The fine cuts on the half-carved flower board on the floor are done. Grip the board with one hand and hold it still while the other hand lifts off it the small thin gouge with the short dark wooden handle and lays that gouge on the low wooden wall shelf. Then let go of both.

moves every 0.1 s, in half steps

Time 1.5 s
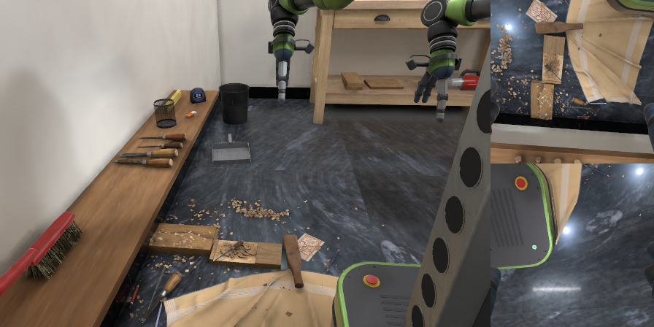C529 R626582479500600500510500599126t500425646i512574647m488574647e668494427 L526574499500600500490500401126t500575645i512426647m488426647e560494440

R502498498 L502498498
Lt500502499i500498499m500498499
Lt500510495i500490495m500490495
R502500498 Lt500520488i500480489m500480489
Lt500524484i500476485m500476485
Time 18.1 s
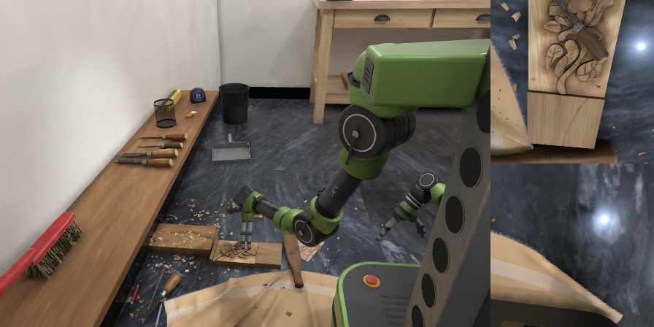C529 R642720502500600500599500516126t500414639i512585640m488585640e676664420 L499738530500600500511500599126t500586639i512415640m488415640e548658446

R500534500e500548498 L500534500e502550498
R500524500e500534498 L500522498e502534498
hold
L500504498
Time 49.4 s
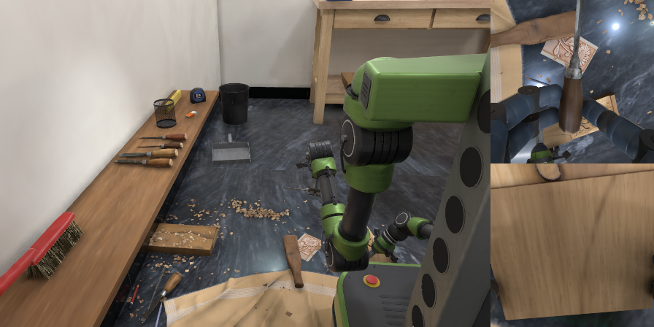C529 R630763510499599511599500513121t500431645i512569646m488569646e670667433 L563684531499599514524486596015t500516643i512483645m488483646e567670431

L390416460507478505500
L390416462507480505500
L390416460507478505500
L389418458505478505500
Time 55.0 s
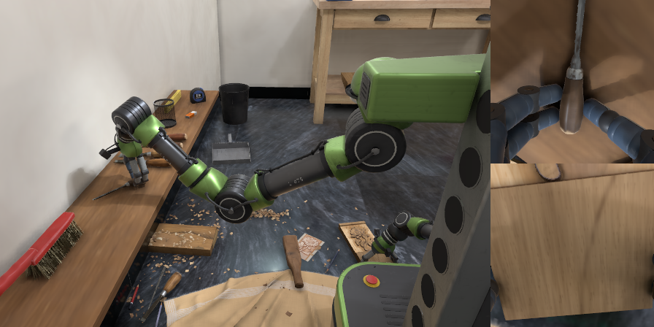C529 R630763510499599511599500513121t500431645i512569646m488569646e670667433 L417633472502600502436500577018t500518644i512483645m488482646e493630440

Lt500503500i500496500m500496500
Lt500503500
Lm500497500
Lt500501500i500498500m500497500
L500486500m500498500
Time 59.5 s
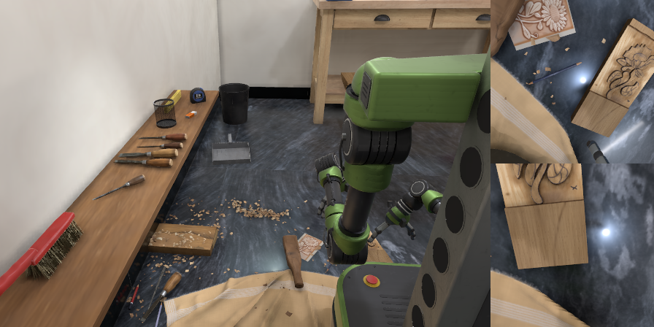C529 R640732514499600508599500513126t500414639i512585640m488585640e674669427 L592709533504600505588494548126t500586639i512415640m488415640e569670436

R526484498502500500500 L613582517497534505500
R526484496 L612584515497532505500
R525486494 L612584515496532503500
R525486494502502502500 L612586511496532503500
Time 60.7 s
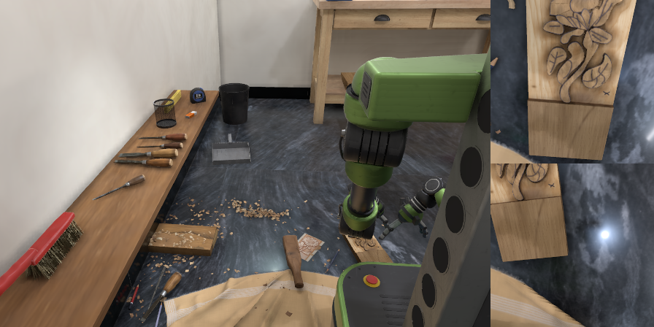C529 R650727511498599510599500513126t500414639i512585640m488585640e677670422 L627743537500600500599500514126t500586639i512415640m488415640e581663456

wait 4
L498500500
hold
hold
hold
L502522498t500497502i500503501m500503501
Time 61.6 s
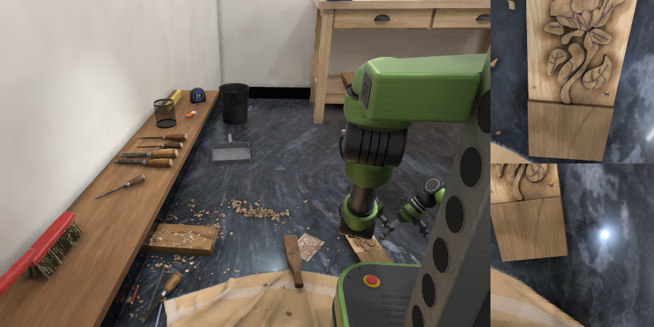C529 R650727511498599510599500513126t500414639i512585640m488585640e677670422 L626743537500600500599500514126t500586639i512415640m488415640e581663456

L502548498500502502500t500493504i500506503m500506503
L503572495501502504500t500496502i500504502m500504502
L502580498501502504500t500494503i500504502m500503502
L502576498t500485505i500510504m500510504
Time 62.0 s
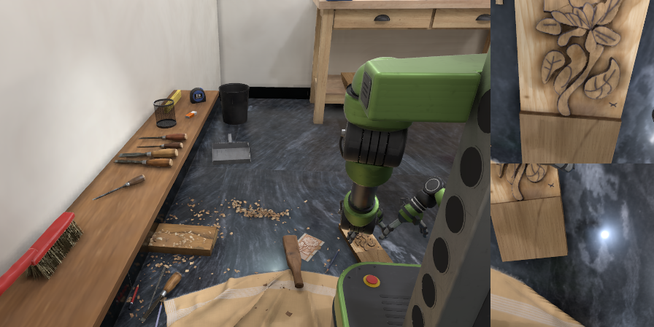C529 R650727511498599510599500513126t500414639i512585640m488585640e677670422 L627751536499600500599501513126t500581642i512420642m488420642e583660461

L500566500t500498502i500503502m500503502
L500548500t500496502i500505503m500505503
L498534498t500506498i500498500m500498500
L498518498
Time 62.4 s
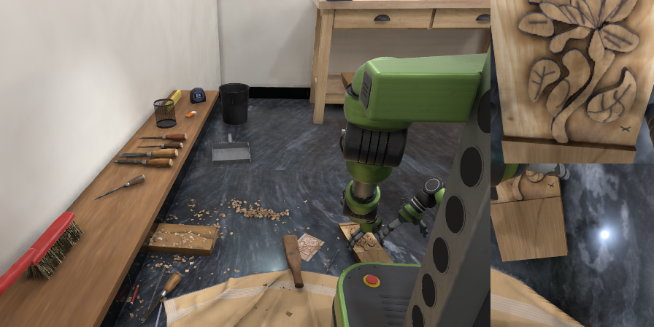C529 R650727511498599510599500513126t500414639i512585640m488585640e677670422 L627762536498600500599502513126t500575645i512425646m488425646e586655469

hold
hold
Lt500497502i500503502m500503502
Lt500489502i500511502m500511502
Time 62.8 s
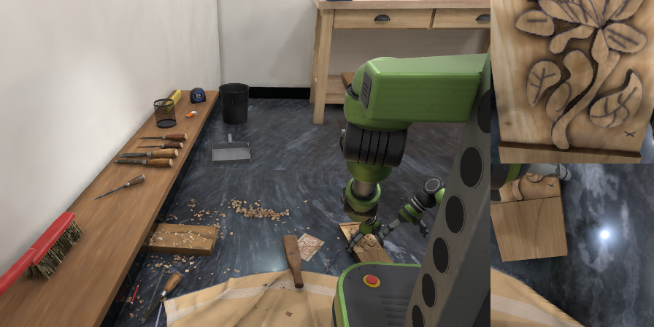C529 R650727511498599510599500513126t500414639i512585640m488585640e677670422 L627764536498600500599502513126t500577644i512425646m488425646e587654470

Lt500489501i500512501m500512501
Lt500496500i500512500m500512500
L500498500t500495502i500502501m500501501
Lt500484506i500509504m500508504
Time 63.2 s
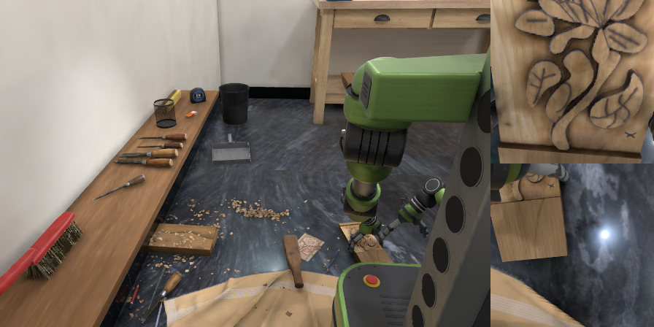C529 R650727511498599510599500513126t500414639i512585640m488585640e677670422 L627764536498600500599502513125t500573644i512432646m488432646e587654470

Lt500472507i500516505m500515505
Lt500471506i500521505m500521505
Li500522504
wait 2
L498494500
L498488500
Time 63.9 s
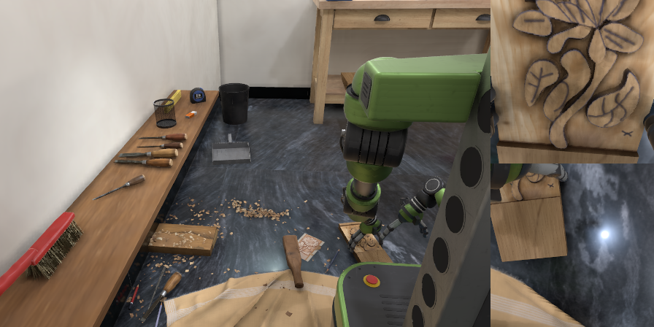C529 R650727511498599510599500513126t500414639i512585640m488585640e677670422 L627763536498600500599502513122t500570646i512431647m488431647e587654470

L498476500
L500462500
L500446502
L500434500
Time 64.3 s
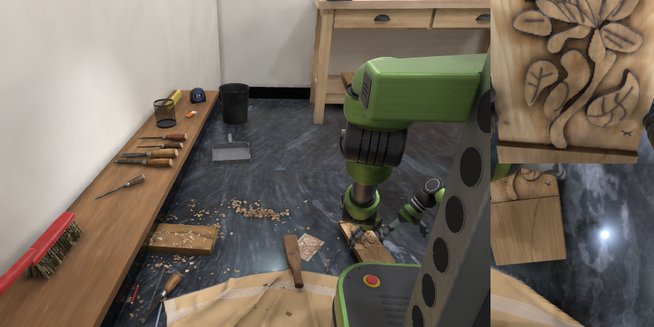C529 R650727511498599510599500513126t500414639i512585640m488585640e677670422 L627758536498600500599502513122t500570646i512431647m488431647e585658465

L490430500
L475434498
L449450497
L426466495
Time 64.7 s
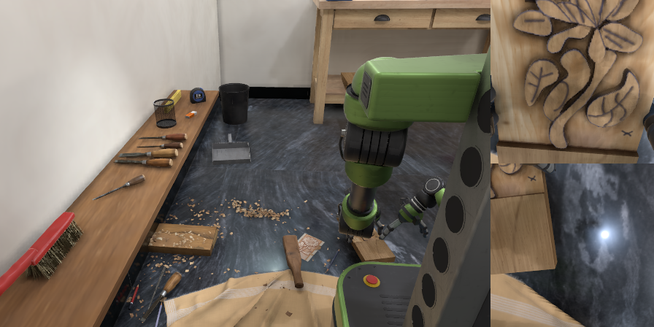C529 R650727511498599510599500513126t500414639i512585640m488585640e677670422 L622748536498600500599502513121t500570646i512431647m488431647e581662457

L404482494500496502500
L389490493500492502500
L377494493500482500500
L369496492500472500500
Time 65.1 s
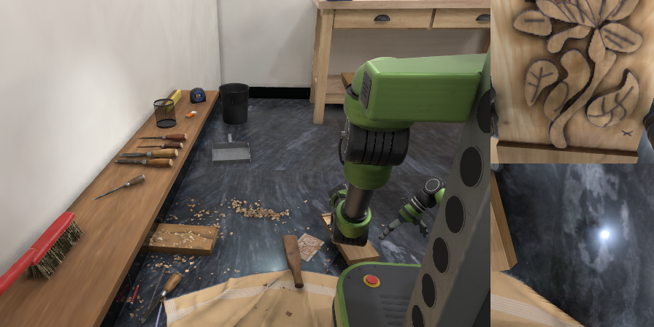C529 R650727511498599510599500513126t500414639i512585640m488585640e677670422 L603747535498600500598502519121t500570646i512431647m488431647e574665451

L369496492500462500500
L375496491500456502500
L383494492500452502500
L391494493500452502500
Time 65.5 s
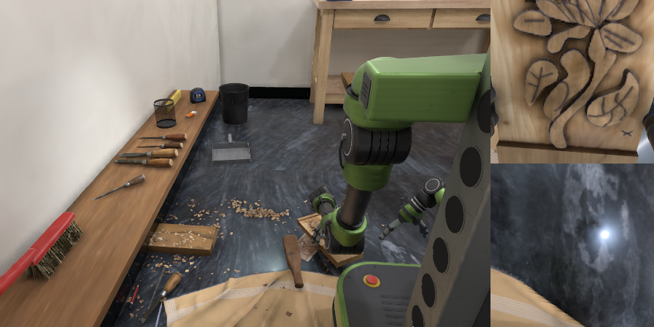C529 R650727511498599510599500513126t500414639i512585640m488585640e677670422 L583747534498600499591502542121t500570646i512431647m488431647e568668444

L400494495500452502500
L404496494500452502500
L408496496500452502500
L408494494500452502500t500474504i500523504m500522504
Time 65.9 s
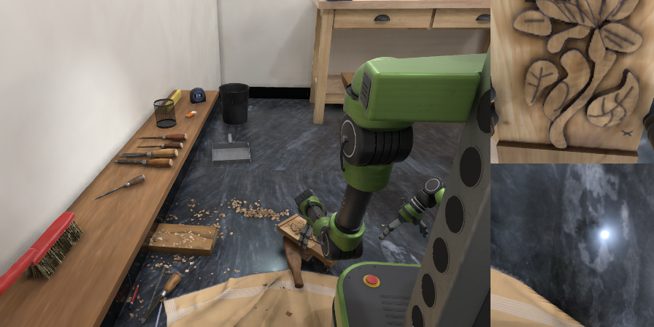C529 R650727511499599510599500513126t500414639i512585640m488585640e677670422 L567747533498600498576502566121t500570646i512431647m488431647e566669440

L410494495500452502500
L408494496502452502500
L408494494502452502500
L406494494500452502500
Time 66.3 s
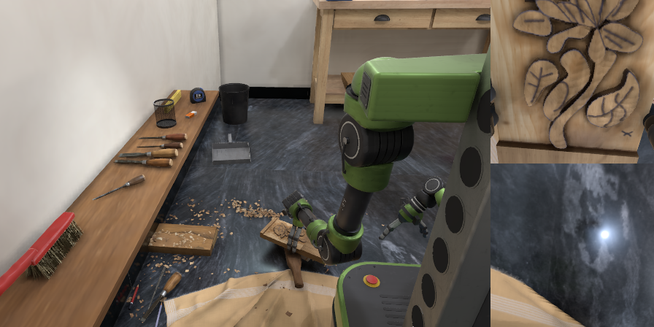C529 R650727511499599510599500513126t500414639i512585640m488585640e677670422 L551747532499600499555502584121t500569646i512431647m488431647e564669437

L399494493500452502500
L391494494500452502500
L381494492500452502500
L373492494500456502500
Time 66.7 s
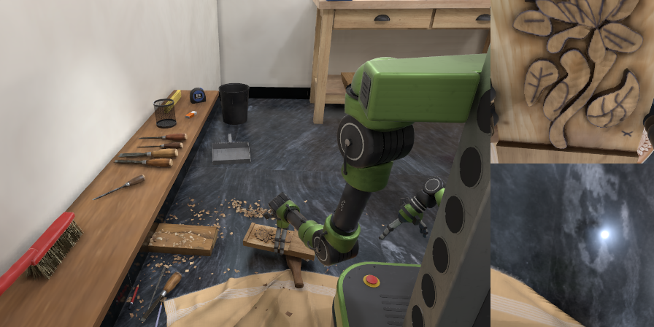C529 R650727511499599510599500513126t500414639i512585640m488585640e677670422 L536747531499600498533502594121t500569646i512431647m488431647e561669438

L371492492500464502500
L375492493500474502500
L387494493500484502500
L400496495
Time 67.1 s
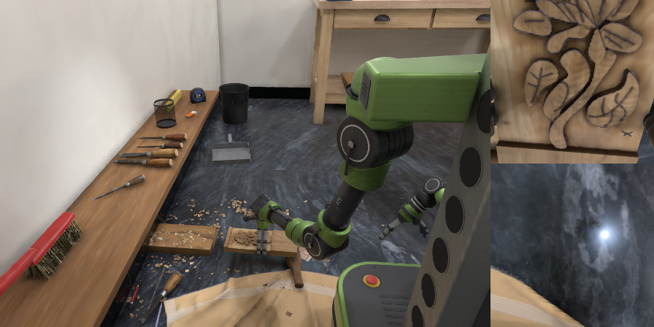C529 R650727511499599510599500513126t500414639i512585640m488585640e677670422 L515747530499600498515502599121t500569646i512431647m488431647e555667442

L416498494
L430504494
L447512497
L463522498
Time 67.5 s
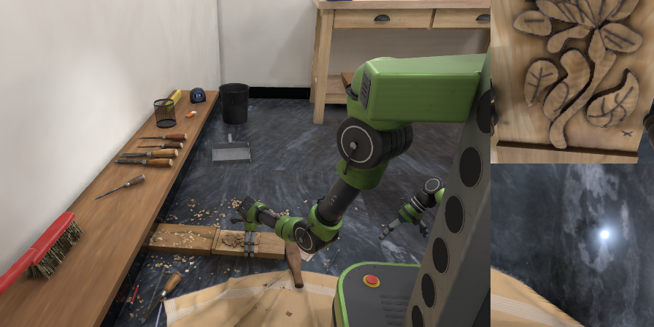C529 R650727511499599510599500513126t500414639i512585640m488585640e677670422 L502749529499600498514502599121t500569646i512431647m488431647e548665446

L480530499
L490532500
L498534498
L498534500
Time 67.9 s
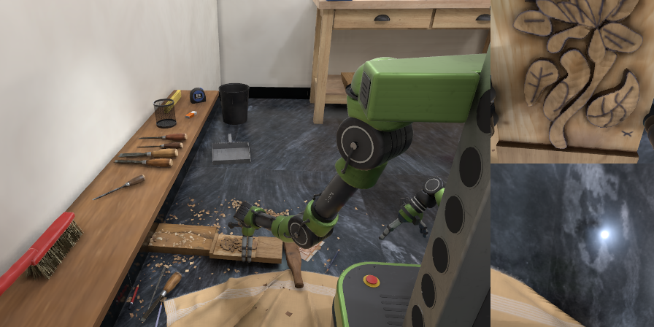C529 R650727511499599510599500513126t500414639i512585640m488585640e677670422 L500756529499600498514502599121t500569646i512431647m488431647e545663450

L500530500
L500526500
hold
L500504500
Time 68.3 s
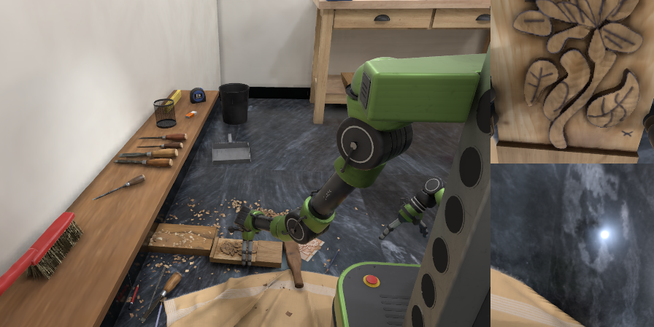C529 R650727511499599510599500513126t500414639i512585640m488585640e677670422 L500761529499600498514502599121t500569646i512431647m488431647e543661453

hold
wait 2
L500494500t500476505i500524505
L500498500
L500504500
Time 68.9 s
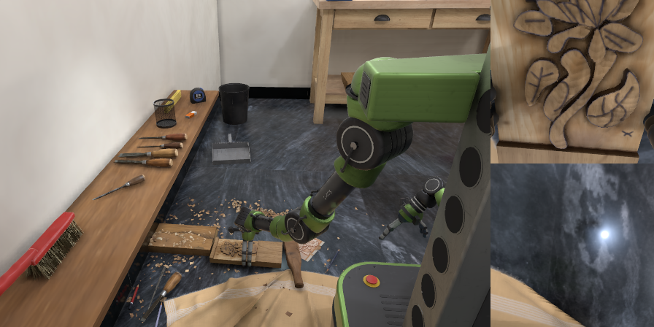C529 R650727511499599510599500513126t500414639i512585640m488585640e677670422 L500761529499600498514502599121t500570646i512432647m488432647e543661453

L500508500
L500508500
L500508500
L500508500
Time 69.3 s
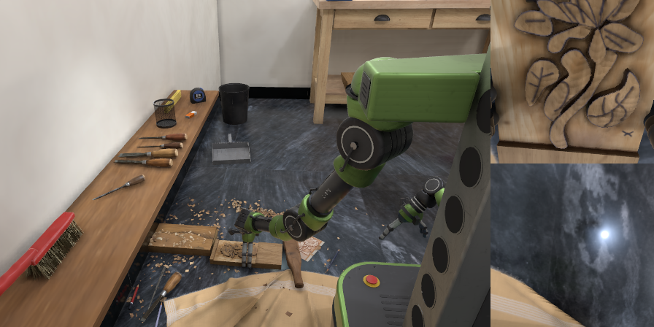C529 R650727511499599510599500513126t500414639i512585640m488585640e677670422 L500763529499600498514502599121t500570646i512432647m488432647e542660454

L500510500
L500510500
L502494500
L502492498
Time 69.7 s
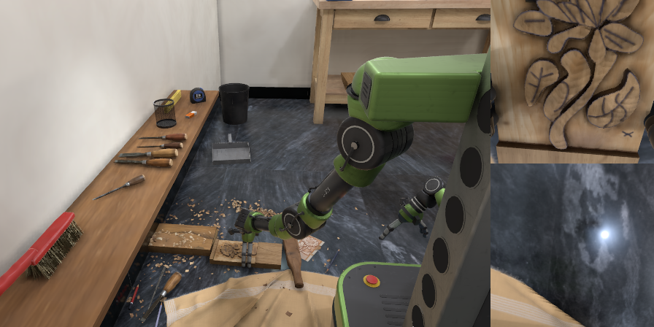C529 R650727511499599510599500513126t500414639i512585640m488585640e677670422 L499763529498600498514502599121t500570646i512432647m488432647e541659456

hold
hold
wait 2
L500498500t500488503i500512503m500511503
Lt500501500i500500501m500500501
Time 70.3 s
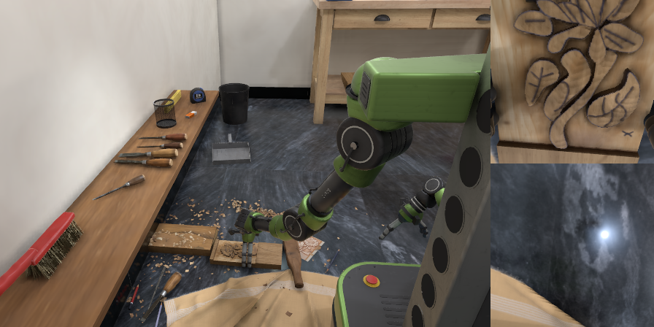C529 R650727511499599510599500513126t500414639i512585640m488585640e677670422 L500763529499600498514502599122t500570645i512431647m488432647e542660455

Lt500501500i500499500m500498500
Lt500502500i500498500m500498500
Lt500503501i500497500m500497500
Lt500506499i500494498m500494498
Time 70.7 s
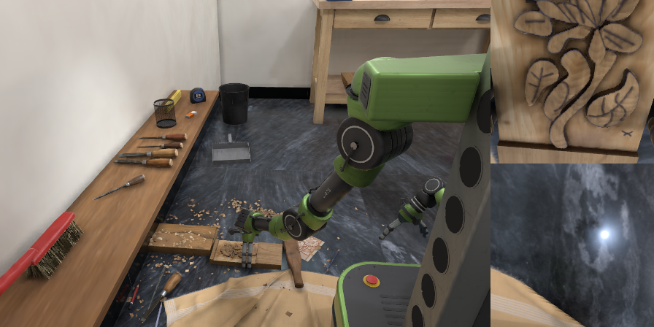C529 R650727511499599510599500513126t500414639i512585640m488585640e677670422 L500763529499600498514502599126t500575645i512427647m488427647e542660455

Lt500505498i500494497
Li500497498
Lt500501499
hold
L500492500
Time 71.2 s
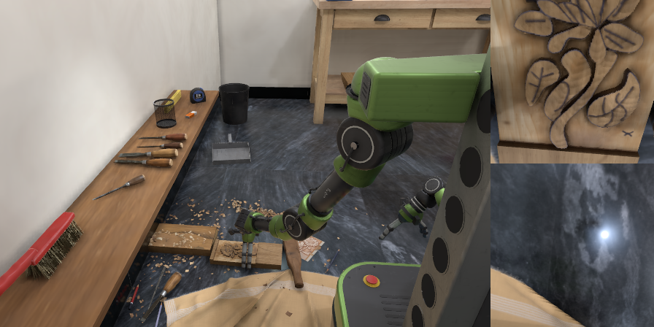C529 R650727511499599510599500513126t500414639i512585640m488585640e677670422 L500763529499600498514502599126t500579643i512423645m488423645e542660455

L500478500
L500458500
L500434498
L500410500t500506497i500493497m500494496
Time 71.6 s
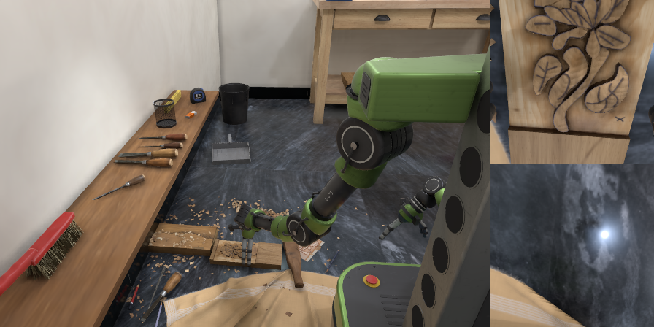C529 R650727511499599510599500513126t500414639i512585640m488585640e677670422 L500756529499600498514502599126t500579643i512423645m488423645e544662451

L500388498i500493497
L500386500t500505497i500495497
L500400498i500498498m500497498
L500428498
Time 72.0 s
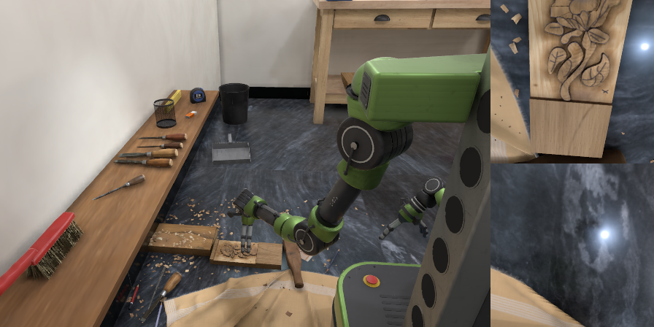C529 R650727511499599510599500513126t500414639i512585640m488585640e677670422 L500739529498600498514502599126t500584640i512417642m488417641e549665445

L502460498
hold
hold
hold
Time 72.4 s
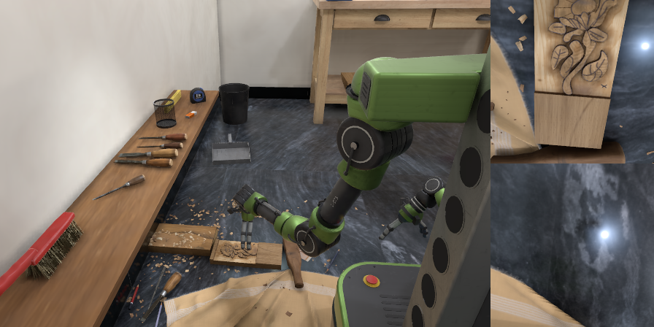C529 R650727511499599510599500513126t500414639i512585640m488585640e677670422 L500736529499600498514502599126t500585640i512417641m488417641e549666444

hold
hold
hold
hold
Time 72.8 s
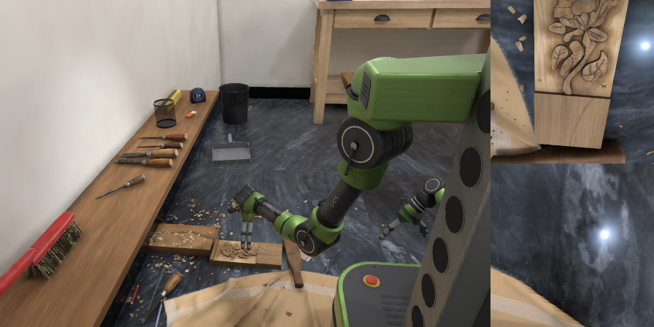C529 R650727511499599510599500513126t500414639i512585640m488585640e677670422 L500736529499600498514502599126t500585640i512417641m488417641e549666444

hold
hold
hold
hold
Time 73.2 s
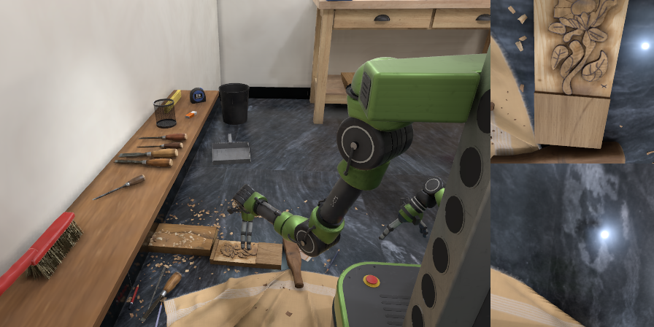C529 R650727511499599510599500513126t500414639i512585640m488585640e677670422 L500736529499600498514502599126t500585640i512417641m488417641e549666444

done
